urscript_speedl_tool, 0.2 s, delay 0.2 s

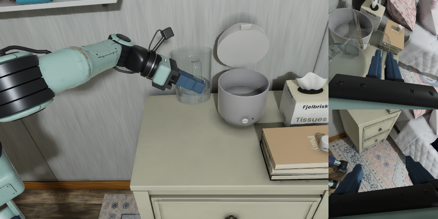R -386 249 30, 63 67 40, 76 -42 -49, 94. L 49 423 591, 86 51 -6, 6 -21 -98, 13. Camera 645, -6 64 76, 100 10 0

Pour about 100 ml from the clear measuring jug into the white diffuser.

speedl(in_tool([0.000, 0.000, 0.000, 0.00, 0.00, 0.00]), a=5) # right
rq_move(0) # right
speedl(in_tool([0.077, 0.078, 0.100, -0.62, -0.13, -0.21]), a=5) # left
rq_move(254) # left
